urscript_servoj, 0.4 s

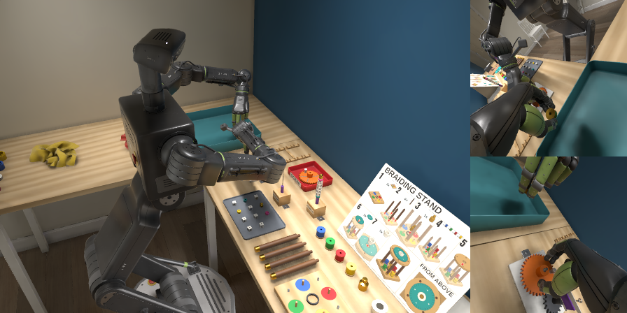R joints 67 -3 -91 82 34 -67 63, 457 179 56, 1 2 -100, 86 51 2, 40, tips 15 19 124, 23 74 126, 6 75 125, -10 40 65, -22 39 60. L joints 88 52 -101 62 -52 94 65, 468 352 130, -2 0 -100, 54 84 -1, 17, tips 15 -29 124, 23 -60 126, 7 -61 125, -10 -43 56, -22 -41 51. Torso joints 420. Base. Camera -183 -1013 983, 35 75 -57, 90 -43 -1
servoj([1.1634, -0.0520, -1.5850, 1.4318, 0.5885, -1.1616, 1.1008]) # right
rq_move(148) # right
set_thumb([0.015, 0.019, 0.124]) # right
set_index([0.023, 0.074, 0.126]) # right
set_middle([0.006, 0.075, 0.125]) # right
set_ring([-0.010, 0.040, 0.065]) # right
set_little([-0.022, 0.039, 0.060]) # right
servoj([1.5281, 0.9085, -1.7577, 1.0790, -0.8990, 1.6486, 1.1342]) # left
rq_move(210) # left
set_thumb([0.015, -0.029, 0.124]) # left
set_index([0.023, -0.060, 0.126]) # left
set_middle([0.007, -0.061, 0.125]) # left
set_ring([-0.010, -0.043, 0.056]) # left
set_little([-0.022, -0.041, 0.051]) # left
set_torso([0.420])
set_base([0.000, 0.000, 0.0000])

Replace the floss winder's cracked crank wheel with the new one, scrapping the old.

servoj([1.2546, 0.0281, -1.4957, 1.5460, 0.7010, -1.2555, 1.0381]) # right
rq_move(147) # right
set_ring([-0.010, 0.040, 0.066]) # right
servoj([1.5523, 0.9016, -1.7919, 1.1526, -0.8760, 1.5947, 1.1904]) # left
rq_move(251) # left
set_thumb([0.016, -0.041, 0.121]) # left
set_index([0.022, -0.054, 0.124]) # left
set_middle([0.006, -0.057, 0.123]) # left
set_ring([-0.011, -0.043, 0.055]) # left
set_little([-0.021, -0.041, 0.051]) # left
set_torso([0.418])
set_base([0.000, 0.000, 0.0001])
